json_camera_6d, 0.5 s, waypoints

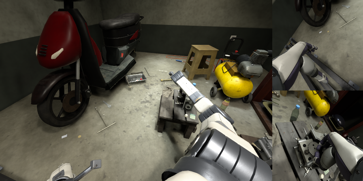R 373 34 882, 7 77 63, 94 -27 23, 1, tips 18 34 106, 19 55 108, 7 45 64, -9 42 57, -22 41 51. L -238 351 435, 0 81 59, 69 43 -58, 96, tips 15 12 123, 21 -106 124, 4 -106 125, -13 -107 122, -28 -104 102. Base. Camera 887, 0 -81 -59
{"right": {"position": [0.373, 0.034, 0.882], "rotation": [-0.346, -0.572, 0.744, 0.936, -0.269, 0.228], "gripper": 0.001, "thumb": [0.018, 0.034, 0.106], "index": [0.019, 0.055, 0.108], "middle": [0.007, 0.045, 0.064], "ring": [-0.009, 0.042, 0.057], "little": [-0.022, 0.041, 0.051]}, "left": {"position": [-0.238, 0.351, 0.435], "rotation": [0.720, -0.411, 0.559, 0.694, 0.425, -0.581], "gripper": 0.096, "thumb": [0.015, 0.012, 0.123], "index": [0.021, -0.106, 0.124], "middle": [0.004, -0.106, 0.125], "ring": [-0.013, -0.107, 0.122], "little": [-0.028, -0.104, 0.102]}, "base": [0.000, 0.000, 0.000]}

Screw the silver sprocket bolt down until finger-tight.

{"right": {"position": [0.373, 0.033, 0.884], "rotation": [-0.928, -0.182, 0.326, 0.366, -0.608, 0.704], "gripper": 0.007, "thumb": [0.018, 0.029, 0.106], "index": [0.019, 0.059, 0.107], "middle": [0.007, 0.045, 0.064], "ring": [-0.010, 0.042, 0.057], "little": [-0.021, 0.041, 0.051]}, "left": {"position": [-0.238, 0.350, 0.435], "rotation": [0.720, -0.410, 0.560, 0.694, 0.425, -0.581], "gripper": 0.096, "thumb": [0.015, 0.012, 0.123], "index": [0.021, -0.106, 0.124], "middle": [0.004, -0.106, 0.125], "ring": [-0.013, -0.107, 0.122], "little": [-0.028, -0.104, 0.102]}, "base": [0.000, 0.000, 0.000]}
